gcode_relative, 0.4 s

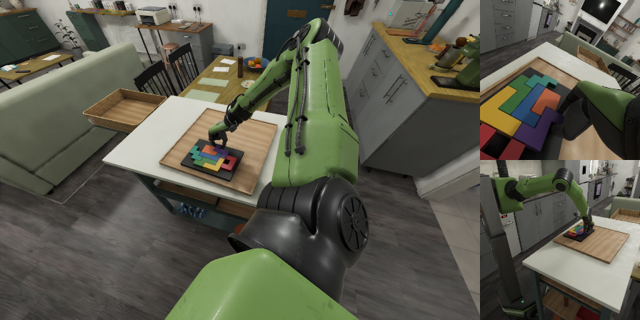R 478 -409 43, -6 12 -99, 97 25 -3, 12, tips 14 28 124, 15 65 125, 7 44 63, -10 42 56. Base. Head -53 52. Camera 95 -61 581, 37 -50 -78, -80 -60 0

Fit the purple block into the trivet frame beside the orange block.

G91 G1 X0.0 Y-0.5 Z25.5 A7.6 B0.2 C0.8 S20.1
M100 (thumb) 0.9 -3.3 0.1
M100 (index) 0.1 5.1 0.9
M100 (middle) 0.0 -1.0 7.1
M100 (ring) 0.0 -1.6 7.2
